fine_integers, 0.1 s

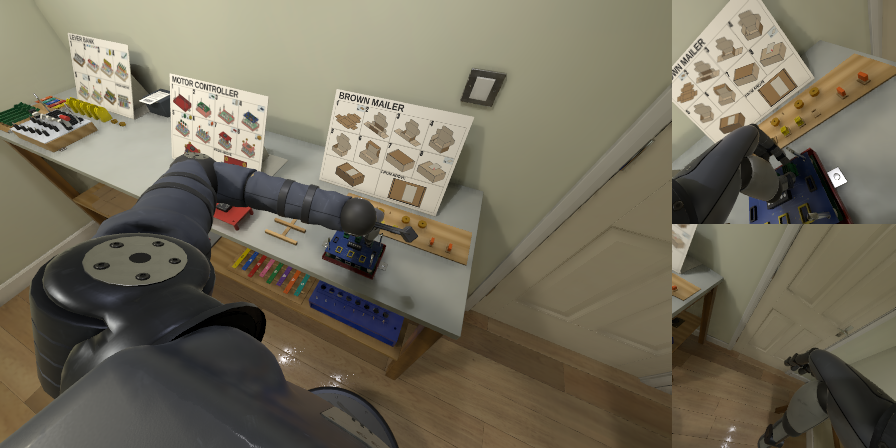R 357 -452 331, 0 0 -100, 100 0 0, 96, tips 15 -12 123, 21 106 124, 4 106 125, -13 107 122, -28 104 102. L 488 228 61, -1 0 -100, -96 -27 1, 2, tips 15 -35 124, 16 -59 125, 6 -45 62, -10 -42 56, -22 -42 51. Base. Head 38 50. Camera 110 47 621, 50 40 -77, 62 -78 0
35748,-45180,33101,-22203,-22210,-4,9600,1493,-1196,12309,2112,10564,12424,394,10617,12530,-1255,10667,12163,-2816,10435,10223,48787,22799,6137,25032,-18921,-94,240,1500,-3471,12372,1613,-5883,12488,607,-4538,6235,-980,-4227,5607,-2202,-4179,5130,0,0,0,6698,8801

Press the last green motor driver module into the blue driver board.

35743,-45166,33110,-22205,-22212,-4,9600,1493,-1192,12310,2112,10562,12425,393,10616,12531,-1256,10666,12164,-2816,10434,10224,48785,22800,6088,25032,-18924,-91,10,1593,-4479,12057,1754,-4932,12156,603,-4539,6224,-987,-4244,5579,-2171,-4181,5131,1,3,4,6670,8802
